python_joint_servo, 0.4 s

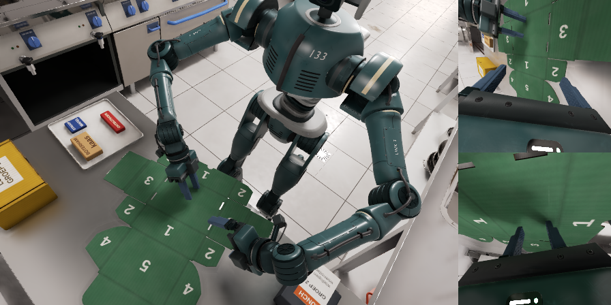R joints 65 30 -83 87 85 -55 -61, 495 -19 25, 6 52 -85, -92 -30 -25, 45. L joints 71 42 -73 66 118 -72 16, 570 175 124, 2 -71 -71, 0 71 -71, 110. Torso joints 460. Base. Camera 798 281 806, -51 -33 -79, -67 73 13
right.servo_j([1.138, 0.519, -1.451, 1.510, 1.492, -0.965, -1.070])
right.gripper.move(0.045)
left.servo_j([1.236, 0.726, -1.266, 1.159, 2.056, -1.257, 0.271])
left.gripper.move(0.110)
torso.move(0.460)
base.move(0.000, 0.000, 0.000)

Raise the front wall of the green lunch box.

right.servo_j([1.106, 0.561, -1.484, 1.683, 1.381, -0.942, -0.908])
right.gripper.move(0.046)
left.servo_j([1.237, 0.725, -1.266, 1.157, 2.056, -1.258, 0.271])
